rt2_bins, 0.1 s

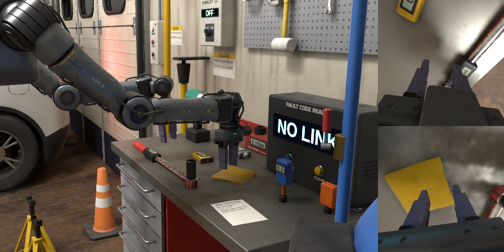R 638 -291 60, 0 0 -100, -99 -17 0, 42. L 615 34 88, 10 2 -99, -98 -16 -10, 42. Base. Camera -269 -1281 493, 58 78 -22, 80 -60 0

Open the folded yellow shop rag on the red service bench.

0 127 128 122 129 127 139 141 128 128 128 128 128 128 141 128 128 128
